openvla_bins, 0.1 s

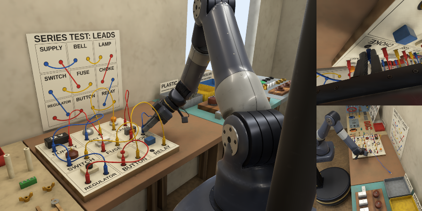R -49 89 960, -71 68 20, 7 35 -93, 10. Base. Camera 467, 0 -94 -34

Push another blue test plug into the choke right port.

128 131 129 128 128 128 0 128 128 128
